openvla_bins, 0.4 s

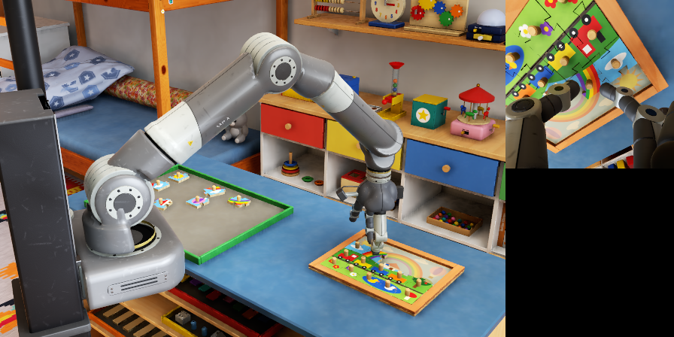R 311 186 1574, 1 92 39, -5 -39 92, 27, tips 0 -26 176, 30 118 163, 0 24 178, -30 114 165. Base. Camera 845, -2 -92 -39

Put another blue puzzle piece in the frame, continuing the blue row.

69 95 147 126 86 110 48 128 128 128 128 130 126 128 128 128 128 133 124 128 128 128
